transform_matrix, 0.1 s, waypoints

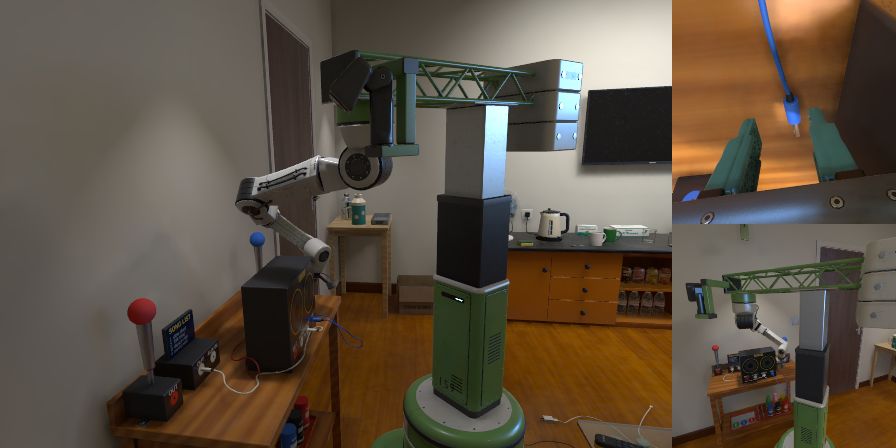R 327 -423 800, 29 -23 -93, 62 78 0, 44. Base. Camera 940 788 1376, -54 -82 -20, -83 55 -3
matrix: -0.726 0.621 0.295 0.327 0.576 0.784 -0.233 -0.423 -0.376 0.000 -0.927 0.800; gripper: 0.044
base: 0.000 0.000 0.000

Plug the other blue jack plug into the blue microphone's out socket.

matrix: -0.722 0.626 0.294 0.327 0.579 0.779 -0.238 -0.423 -0.378 -0.002 -0.926 0.776
